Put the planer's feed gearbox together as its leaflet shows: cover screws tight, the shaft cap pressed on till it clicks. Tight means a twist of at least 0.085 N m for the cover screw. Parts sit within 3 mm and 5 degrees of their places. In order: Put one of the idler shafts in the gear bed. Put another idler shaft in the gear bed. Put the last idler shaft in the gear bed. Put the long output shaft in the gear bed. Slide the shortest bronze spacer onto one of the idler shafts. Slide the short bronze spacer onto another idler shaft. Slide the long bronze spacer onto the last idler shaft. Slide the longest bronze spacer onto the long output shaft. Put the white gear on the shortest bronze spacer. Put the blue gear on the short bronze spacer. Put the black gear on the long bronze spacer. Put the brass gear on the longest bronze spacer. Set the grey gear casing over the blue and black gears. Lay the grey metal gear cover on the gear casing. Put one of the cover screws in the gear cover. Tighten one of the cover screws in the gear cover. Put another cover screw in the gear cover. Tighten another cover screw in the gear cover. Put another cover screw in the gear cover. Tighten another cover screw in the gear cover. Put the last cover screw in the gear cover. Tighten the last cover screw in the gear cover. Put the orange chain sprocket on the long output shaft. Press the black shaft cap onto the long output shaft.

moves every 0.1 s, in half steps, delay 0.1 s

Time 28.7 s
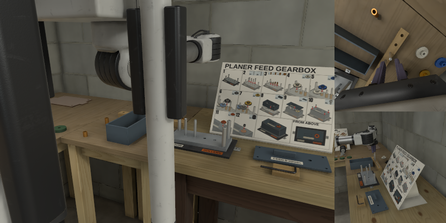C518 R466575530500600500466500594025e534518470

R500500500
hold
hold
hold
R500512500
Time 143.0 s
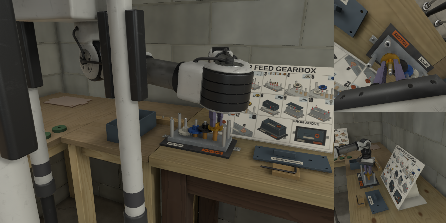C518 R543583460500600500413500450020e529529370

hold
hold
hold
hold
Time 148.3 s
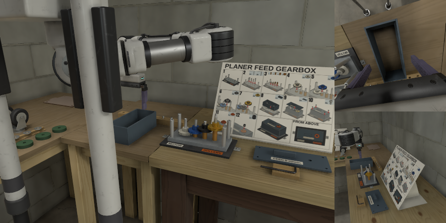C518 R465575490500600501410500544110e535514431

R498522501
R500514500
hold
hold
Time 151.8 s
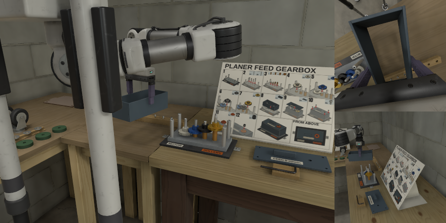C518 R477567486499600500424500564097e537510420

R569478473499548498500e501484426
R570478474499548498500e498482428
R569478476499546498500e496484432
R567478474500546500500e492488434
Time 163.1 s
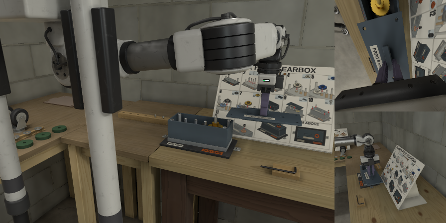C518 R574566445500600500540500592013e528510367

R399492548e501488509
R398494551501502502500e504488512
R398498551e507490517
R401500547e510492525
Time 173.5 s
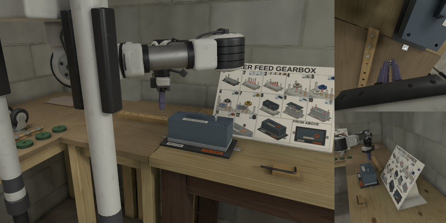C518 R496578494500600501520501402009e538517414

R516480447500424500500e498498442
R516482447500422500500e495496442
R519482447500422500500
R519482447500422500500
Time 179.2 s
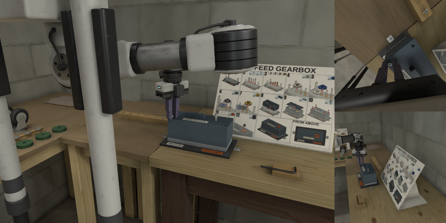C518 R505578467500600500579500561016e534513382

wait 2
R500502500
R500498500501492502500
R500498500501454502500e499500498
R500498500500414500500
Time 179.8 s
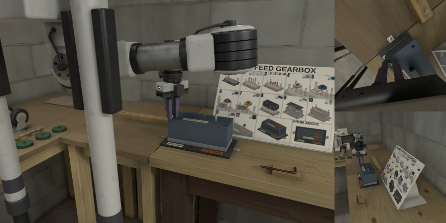C518 R505578467500600500575500566016e534513381

R500500500500394500500
R500500500500390500500e502510499
R500500500502390499500
R500500500502390499500
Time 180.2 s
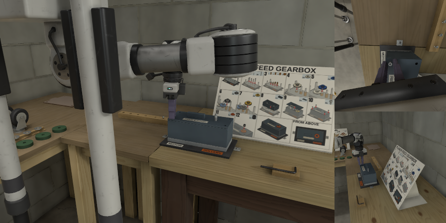C518 R506578467500600500507500600016e534515382

R500500500500390500500e501508502
R500500500500390500500
R500500500500390500500e502506499
R500500500500390500500
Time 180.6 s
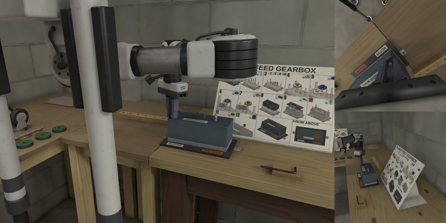C518 R505578467500600500432500573016e534517382

R500500500502390499500e499502498
R500500500502388499500
R500498500500388500500
R498500501500390500500e502508503
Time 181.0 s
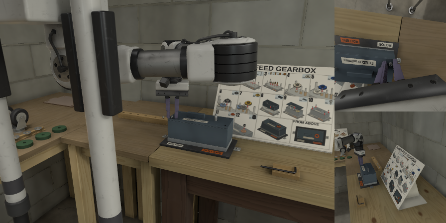C518 R505578467500600500400500499016e534518381

R500502500500390500500
R500502500502390499500
R500502500502390499500e499502498
R501498502502390499500
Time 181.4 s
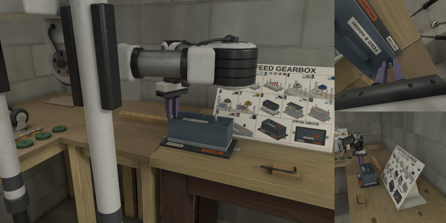C518 R505578467500600500433500426016e534521382

R500498500500390500500
R500500500500390500500e501508502
R500502500500390500500
R500500500502390499500e500502500
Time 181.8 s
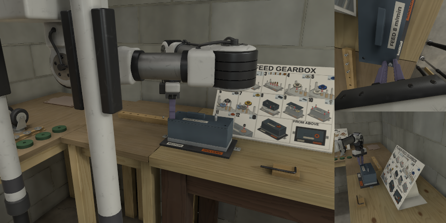C518 R505578467500600500509500400016e535522382

R500500500502390499500
R500500500502390499500
R500500500500390500500e502504499
R500500500500390500500
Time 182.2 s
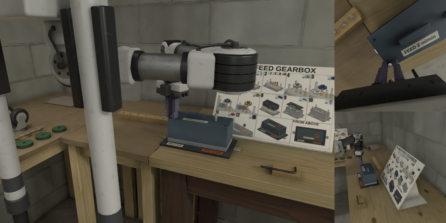C518 R505578467500600500579500439016e534523382

R500500500500390500500e502498499
R500500500500396500483
R500500500500432500500
R500500500501470502500
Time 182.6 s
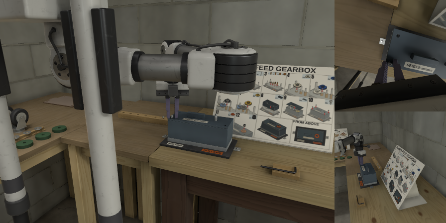C518 R505578467500600499599500511016e535523382

R500500500
hold
hold
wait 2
R500500500500546500500
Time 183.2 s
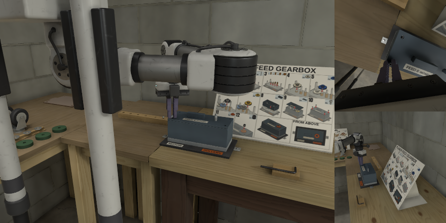C518 R505578467500600500598501518009e534524382

R500500500499592498500e502492499
R503500500499608498500
R503500500498608501500e501494502
R503500500500610500500
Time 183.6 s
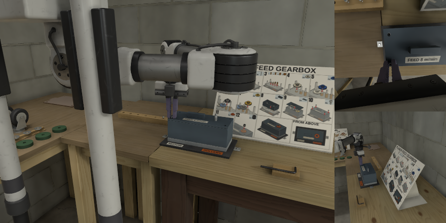C518 R505578467500600500594500465009e535523382

R503500500499612498500e501494502
R503500500499610498500
R502500499500610500500
R502500499500610500500
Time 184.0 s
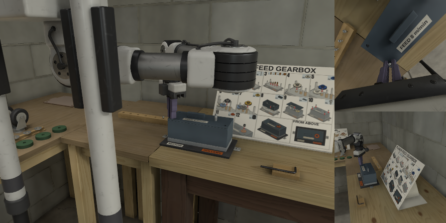C518 R505578467500600500538500408009e535522382

R502500499498610501500e498482501
R502500499497610500500
R502500499497612500500
R502500499498610501500e499490498
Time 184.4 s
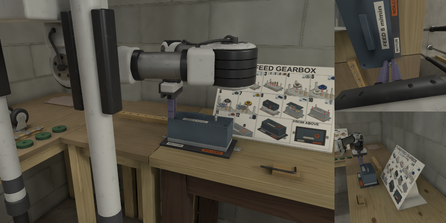C518 R505578467500600500458500409009e534521382

R502500499498610501500
R502500499497610500500
R502500499497610500500
R502500499500610500500
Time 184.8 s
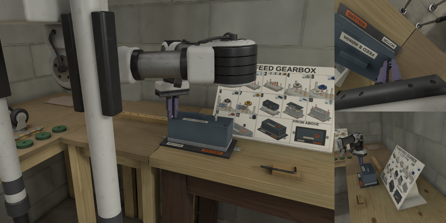C518 R505578468500600500405500469009e534519382

R502500499500610500500e499490498
R502500499498612501500
R502500499498612501500e499486498
R502500499497610500500
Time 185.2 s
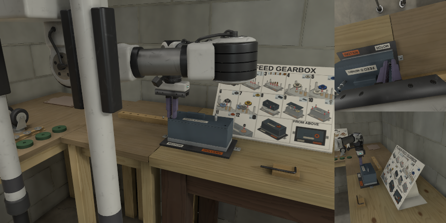C518 R505578468500600500413500549009e534518381

R502500499497610500500
R502500499500610500500
R502500499500610500500e499492498
R502500499498610501500
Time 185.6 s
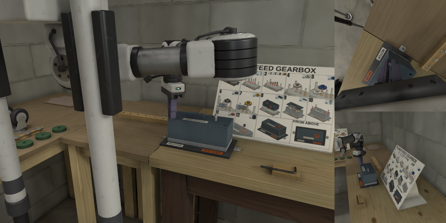C518 R505578468500600500477500597008e534517382

R502500499498610501500e498486501
R502500499499610498500
R502500499499604498514
R502500499500570500508
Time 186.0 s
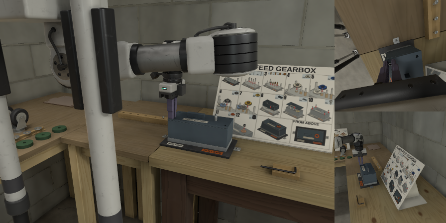C518 R505578468500600500556500583008e534514382

R502500499500524500500
R500500500500462500500e500496503
R498500501500414500500
R500500500500394500500
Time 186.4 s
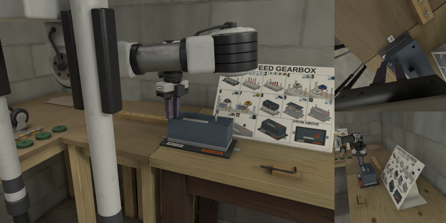C518 R506578467500600500570500571022e534514381

R500500500500390500500e501506502
R500500500502390499500
R500500500502390499500
R500500500500390500500e501506502
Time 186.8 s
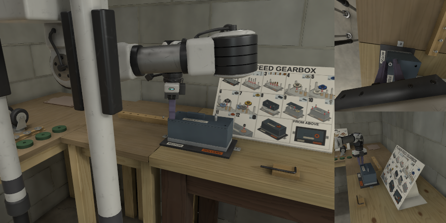C518 R505578467500600500497500600016e534516382

R500500500500390500500
R500500500502390499500
R500500500502390499500e500504500
R500500500500390500500
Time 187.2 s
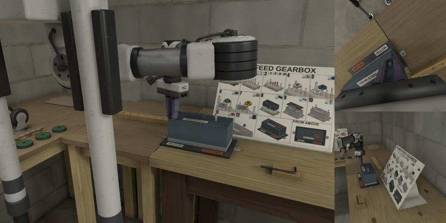C518 R505578467500600500425500566016e534518381

R500500500500390500500
R500500500500390500500e502510499
R500500500502390499500
R500500500502390499500e500504500
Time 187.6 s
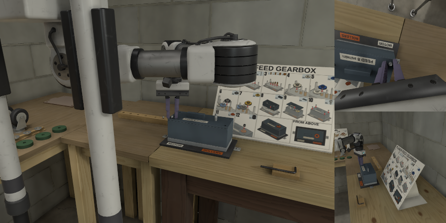C518 R505578467500600500401500490016e534519382

R500500500500390500500
R500500500500390500500
R500500500502390499500e499500498
R500500500502390499500
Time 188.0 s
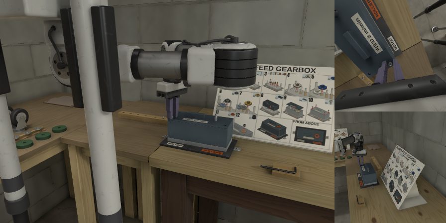C518 R505578467500600500440500420016e535521382

R500498500502390499500
R501498502500390500500e503504500
R500500500500390500500
R500502500502390499500
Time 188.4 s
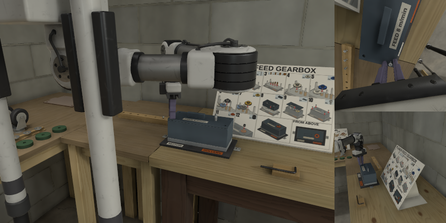C518 R505578467500600500518500402016e534522382

R499502498502390499500e502506499
R500498500500390500500
R500498500500390500500e502500499
R500500500503390500500
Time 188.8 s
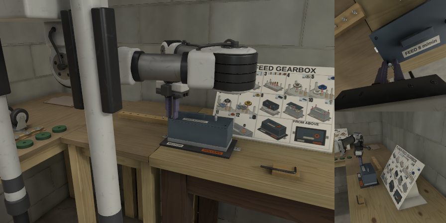C518 R505578467500600500584500446016e535523382

R500500500502398499483
R500500500500432500500e504500502
R500500500500470500500
R500500500500492500500
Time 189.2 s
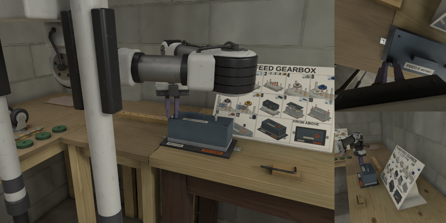C518 R505578467500600500599500513015e535524382

hold
hold
hold
hold
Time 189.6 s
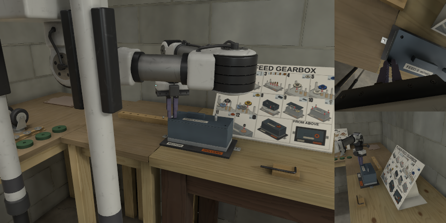C518 R505578467500600500599500516009e534524382

R501500502500546500500
R501500502500590500500e502494499
R501500502500608500500
R503500500500610500500
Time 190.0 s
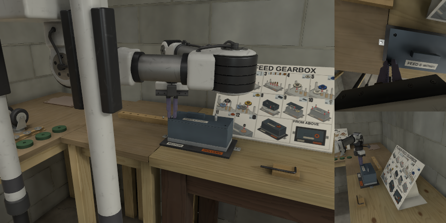C518 R505578467500600500599500484009e535523382

R503500500500612500500e498494501
R503500500498612501500
R503500500498612501500
R503500500499612498500e501494502
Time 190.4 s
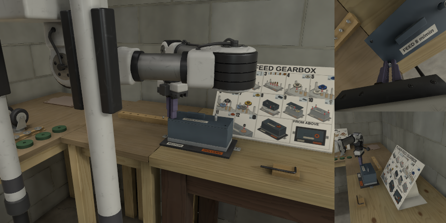C518 R505578467499600500555500417009e534523382

R503500500499610498500e500486500
R503500500499610498500
R502500499498612501500e499492498
R502500499498612501500
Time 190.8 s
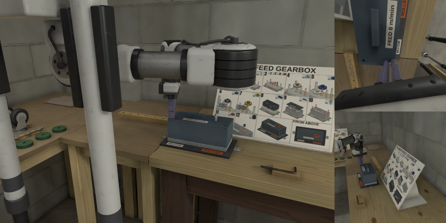C518 R505578467500600500477500403009e534521382

R502500499497612500500
R502500499497610500500
R502500499500610500500e499492498
R502500499500612500500
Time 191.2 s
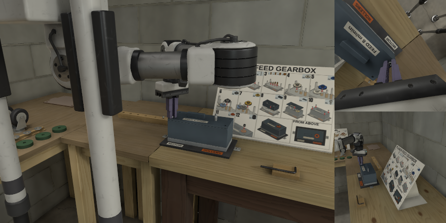C518 R505578468500600500413500451009e534520382

R502500499498612501500e499488498
R502500499498610501500
R502500499497610500500
R502500499497612500500
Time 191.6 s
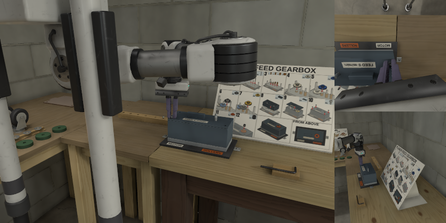C518 R505578468500600500405500530009e534518381

R502500499498612501500e500492500
R502500499500610500500
R502500499500610500500e498486497
R502500499498610501500
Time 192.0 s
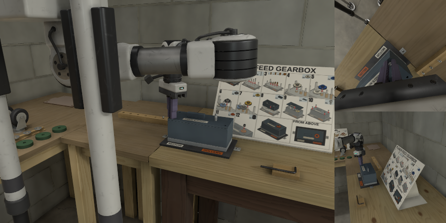C518 R505578468500600500458500591009e534517382

R502500499498610501500
R502500499499610498500
R502500499499610498500e500488503
R502500499497604500515
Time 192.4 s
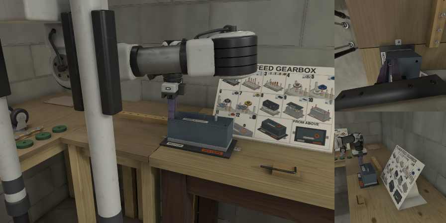C518 R505578467500600500538500593009e534515381

R502500499500568500508
R502500499500522500500
R500500500500464500500e500496500
R498500501500416500500
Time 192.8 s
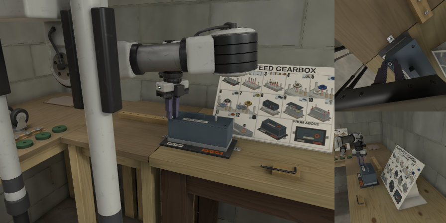C518 R506578467500600500578500563024e534514381

R500500500500394500500
R500500500502390499500e500508500
R500500500502390499500
R500500500500390500500
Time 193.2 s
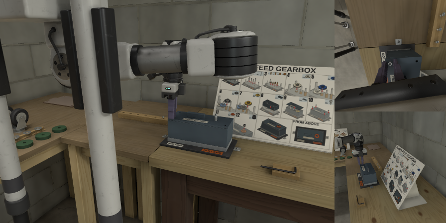C518 R505578467500600500518500598017e534516382

R500500500500390500500e501508502
R500500500502390499500
R500500500502390499500e500506500
R500500500500390500500
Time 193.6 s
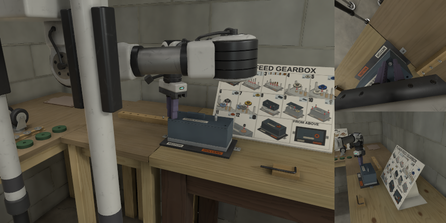C518 R505578467500600500440500580017e534518381

R500500500500390500500e500502500
R500500500500390500500
R500500500502390499500
R500500500502390499500e500508500
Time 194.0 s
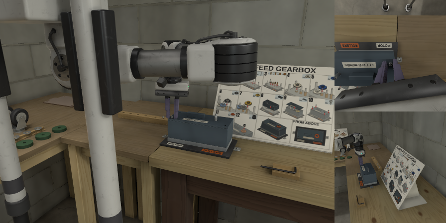C518 R505578467500600500401500510017e534519382

R500500500500390500500
R500500500500390500500e501504502
R500502500500390500500
R500500500502390499500
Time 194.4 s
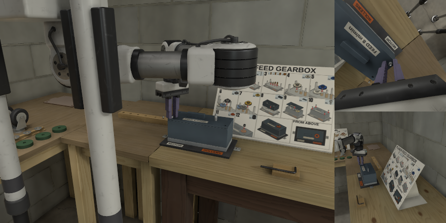C518 R505578467500600500425500434017e534521382

R500500500502390499500
R500500500502390499500e502500499
R500500500500390500500
R500500500500390500500
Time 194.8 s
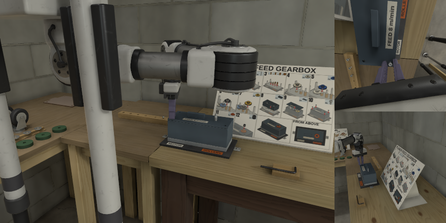C518 R505578467500600500497500400017e534522382

R500500500502390499500e502504499
R500500500502390499500
R500498500500390500500e501500502
R500498500500390500500
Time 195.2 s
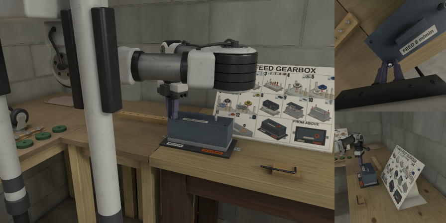C518 R505578467500600500571500430017e534523382

R500500500500390500500
R500500500501396502483e500502497
R500500500501432502500
R500500500502470499500
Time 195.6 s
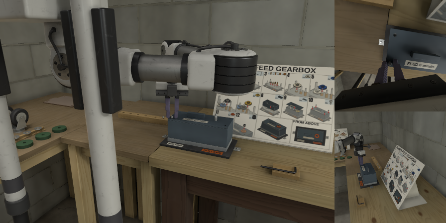C518 R505578467500600500600500503017e535524382

hold
hold
hold
hold
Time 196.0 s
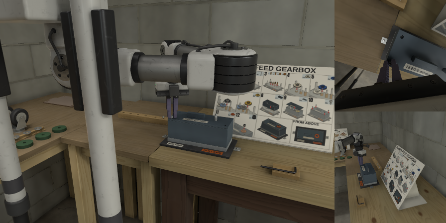C518 R505578467500600500599500516009e534524382

hold
R500500500498546501500
R500500500498592501500
R500500500500608500500e500494500
R503500500500608500500
